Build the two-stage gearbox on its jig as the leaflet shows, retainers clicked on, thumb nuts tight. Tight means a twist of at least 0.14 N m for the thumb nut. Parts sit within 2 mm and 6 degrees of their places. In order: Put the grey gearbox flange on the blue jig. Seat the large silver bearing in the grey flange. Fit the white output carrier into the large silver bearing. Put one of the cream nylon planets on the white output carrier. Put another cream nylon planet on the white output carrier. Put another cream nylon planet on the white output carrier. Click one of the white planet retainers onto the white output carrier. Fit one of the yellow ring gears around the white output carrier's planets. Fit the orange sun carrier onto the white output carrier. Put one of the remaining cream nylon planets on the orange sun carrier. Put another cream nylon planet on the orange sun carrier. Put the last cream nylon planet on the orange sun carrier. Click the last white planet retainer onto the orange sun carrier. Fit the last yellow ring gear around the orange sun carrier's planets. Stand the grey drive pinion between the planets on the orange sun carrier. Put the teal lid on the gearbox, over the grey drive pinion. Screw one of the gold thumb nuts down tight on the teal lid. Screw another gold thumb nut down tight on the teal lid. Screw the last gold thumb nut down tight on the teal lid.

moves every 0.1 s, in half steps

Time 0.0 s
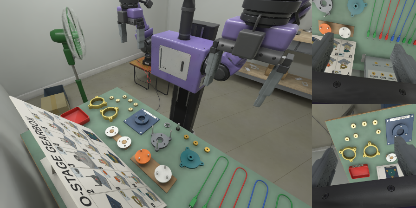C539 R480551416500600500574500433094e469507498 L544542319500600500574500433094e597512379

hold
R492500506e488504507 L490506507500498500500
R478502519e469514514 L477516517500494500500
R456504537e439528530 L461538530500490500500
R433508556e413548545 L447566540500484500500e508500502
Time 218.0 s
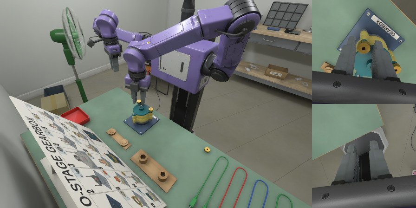C539 R454588431500600500448500585022e425557506 L488604384500600500597500475029e565517378

L500500500498532501480
L500500500500566500500e505522463
L500500500500602500500
L500500500500626500500e508548434
L500500500500638500500
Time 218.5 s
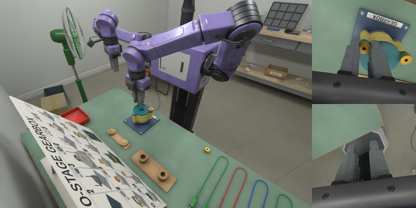C539 R454588431500600500448500585022e425557506 L488604384500600500582500442019e566521372

L500500500500644500500
L500500500502646499500e505558441
L502500499502646499500
L502500499503646501500e503564446
L502500499503646501500
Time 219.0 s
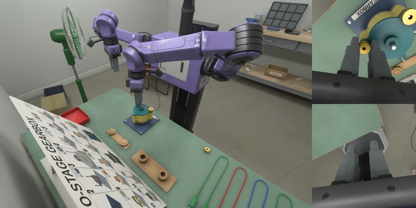C539 R454588431500600500448500585022e425557506 L488604384500600500487500401019e566532361

L502500499500646500500e497564456
L500502500500646500500
L500502500500646500500
L500502500500646500500e493560470
L502502499500646500500
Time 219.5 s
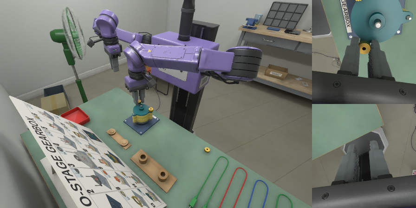C539 R454588431500600500448500585022e425557506 L488604384500600500410500457019e566543354

L502502499500646500500e491562475
L502502499500648500500
L502502499500648500500e490564481
L501500497500646500500
L499500498500646500500e486562487
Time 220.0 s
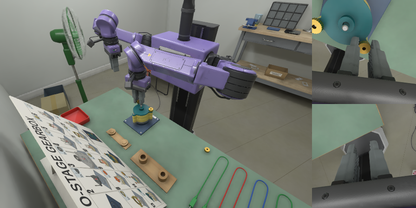C539 R454588431500600500448500585022e425557506 L488604384500600500416500554019e564555349

L499502498502646499500
L500502500500646500500e486562491
L500502500500646500500
L500502500500646500500e486564496
L500502500500648500500
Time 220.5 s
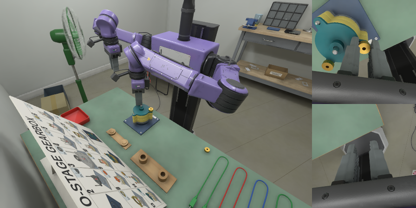C539 R454588431500600500448500585022e425557506 L488604384500600500499500600019e561567348

L500502500500646500500e480566501
L500502500500634500500
L500502500502616499500
L500502500502580499500
hold
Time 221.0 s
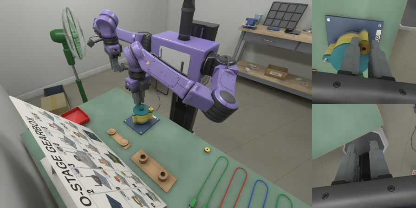C539 R454588431500600500448500585022e425557506 L488604384500600500576500565019e558577348

hold
L500502500500506500500
hold
hold
L500500500500468500515
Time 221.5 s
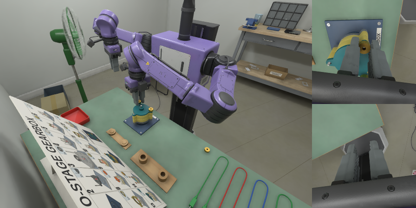C539 R454588431500600500448500585022e425557506 L488604384500600500581500559019e558578348

L500500500500434500510e508476498
L500498500500396500500
L501498502500374500500e516452496
L500498500500362500500
L500498500500358500500e515448499
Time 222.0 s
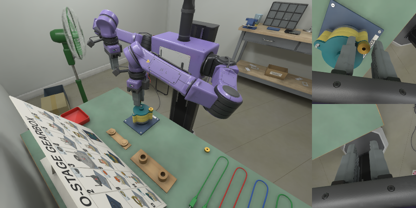C539 R454588431500600500448500585022e425557506 L488604384500600500530500595029e560570348

L500498500501356502500
L500498500501356502500
L500500500500354500500e516442505
L502500499500354500500
L500500500500354500500
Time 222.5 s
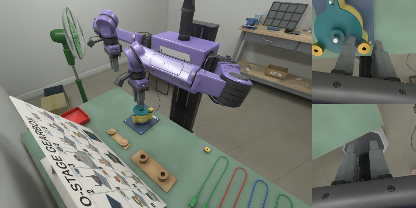C539 R454588431500600500448500585022e425557506 L488604384500600500436500577029e563559348

L500500500500354500500e512442514
L500498500500356500500
L500498500500356500500e509446518
L500498500500356500500
L500498500500354500500e509444525
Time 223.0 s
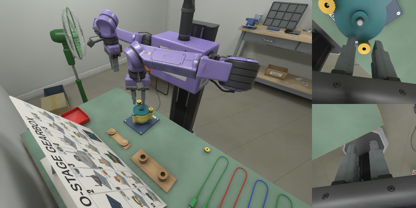C539 R454588431500600500448500585022e425557506 L488604384500600500401500489029e565547352

L502500499500354500500
L500500500500354500500e507444530
L500498500500356500500
L500498500500356500500e503444535
L499498498500354500500
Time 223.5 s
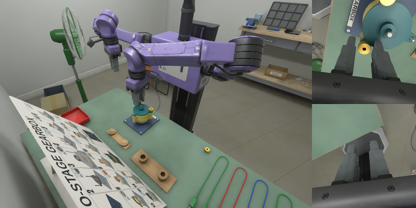C539 R454588431500600500448500585022e425557506 L488604384500600500455500411029e566536358

L500500500500354500500e500444543
L502500499500354500500
L502500499500356500500e501446552
L502498499500356500500
L500498500500358500500e495450559
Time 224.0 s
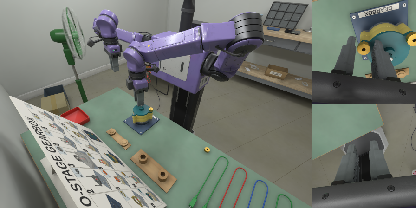C539 R454588431500600500448500585022e425557506 L488604384500600500541500409029e566524368

L499498498500366500500
L499498498500384500500
L499500498500420500500e497476536
hold
L500500500
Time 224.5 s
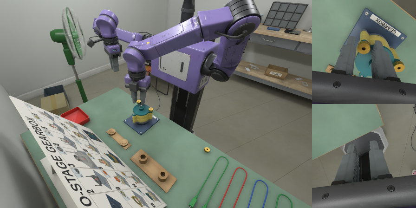C539 R454588431500600500448500585022e425557506 L488604384500600500594500466029e565518377

hold
hold
hold
L500500500500530500480
L500500500500562500500
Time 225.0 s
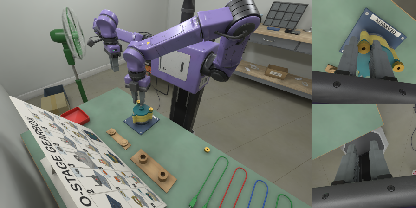C539 R454588431500600500448500585022e425557506 L488604384500600500593500463019e565518377

L500500500500598500500e508534451
L500500500500620500500
L500500500501632502500
L500500500501638502500e506554440
L500500500501640502500
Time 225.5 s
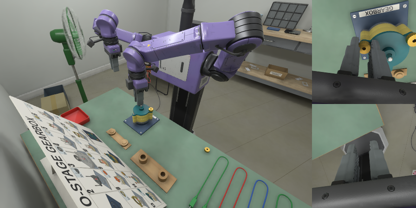C539 R454588431500600500448500585022e425557506 L488604384500600500535500406019e566525367

L500500500500640500500e502560444
L502500499500640500500
L502500499500640500500
L502500499502640499500e499558460
L500502500500640500500
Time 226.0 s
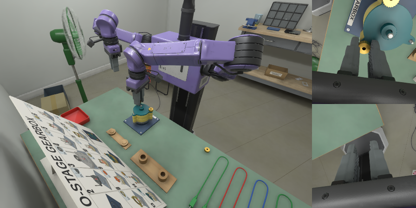C539 R454588431500600500448500585022e425557506 L488604384500600500444500417019e566536358

L500502500502640499500e495562464
L500502500500640500500
L502502499500640500500e494560472
L502502499500640500500
L502502499500640500500e493558479
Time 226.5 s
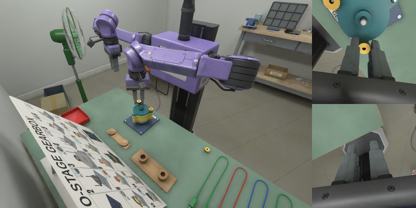C539 R454588431500600500448500585022e425557506 L488604384500600500401500489019e565547352

L502502499500640500500
L502502499500640500500e489560483
L500502500500640500500
L499502498500640500500e486564487
L500502500502640499500
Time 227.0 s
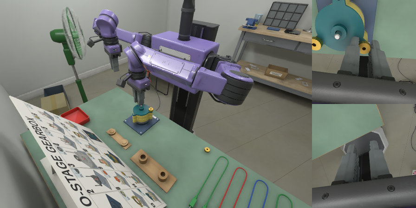C539 R454588431500600500448500585022e425557506 L488604384500600500441500581019e563558349

L500502500502642499500
L500502500500642500500e486558496
L500502500500642500500
L500502500500640500500e482566501
L500502500500630500500
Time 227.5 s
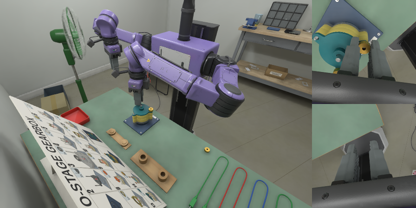C539 R454588431500600500448500585022e425557506 L488604384500600500532500595019e560570348

L500502500500614500500
L500502500500578500500
L500502500500544500500
hold
hold
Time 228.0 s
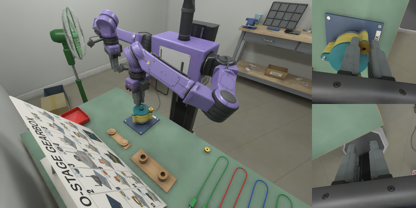C539 R454588431500600500448500585022e425557506 L488604384500600500568500573019e559576348

hold
hold
L500502500500516500500
L500502500500528500500
L500502500500526500500
hold
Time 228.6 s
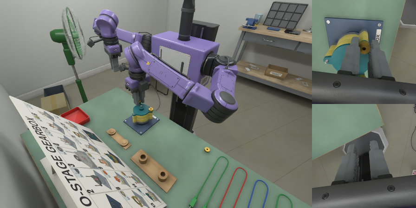C539 R454588431500600500448500585022e425557506 L488604384500600500577500564019e558577348

hold
hold
L500502500500502500500
hold
hold
L500502500500500500515
L500502500500500500510
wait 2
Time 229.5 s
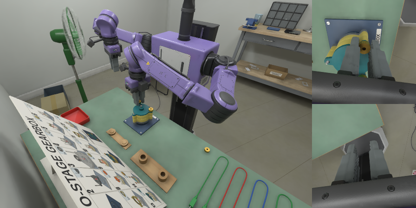C539 R454588431500600500448500585022e425557506 L488604384500600500578500563019e558577348

hold
hold
hold
L500498500
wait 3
R489498508 L500480500
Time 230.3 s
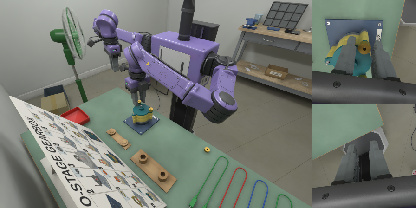C539 R454588431500600500448500585022e425557506 L488604384500600500578500563029e558578348

R475494518 L502460499500496500500
R458490532 L512448493500480500500
R447490542 L527448483500458500500e529450491
R448498539 L552460465500432500500
R458508532 L574474447502410499500
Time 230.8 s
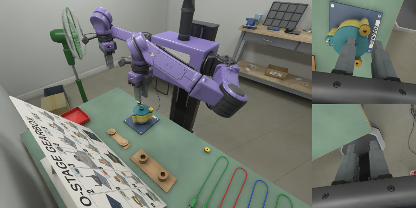C539 R446587437500600500448500585022e425559514 L491596382500600500565501576029e562569347

R474510519 L589488437502394499500
L596498430502388499500
R496502505 L599504431500384500500e630476492
L599510431500384500500e627486500
L599514431502384499500e622496507
